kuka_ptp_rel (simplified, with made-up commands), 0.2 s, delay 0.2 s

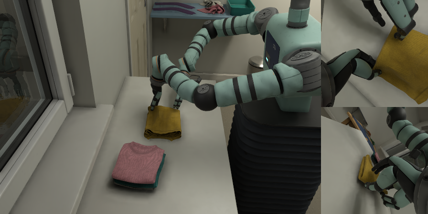R joints 64 50 -76 106 88 -16 -31, 455 6 851, 26 39 -88, 1 91 41, 37, tips 12 15 104, 18 64 105, 3 64 105. L joints 74 16 -58 66 85 -107 -8, 562 33 843, 27 63 -73, 1 76 65, 4, tips 14 -31 104, 18 -48 105, 3 -48 105. Torso joints 231. Base. Camera 450 1002 1542, 6 -81 -58, -100 -8 1

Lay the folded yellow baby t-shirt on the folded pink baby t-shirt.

R: GRIP(37.6)
L: PTP_REL {A1 0.02, A2 0.18, A3 0.16, A4 0.23, A5 0.18, A6 -0.05, A7 -0.01}
L: GRIP(0.0)
L: SET_middle({middle_x 0.4, middle_y 1.3, middle_z 0.2})
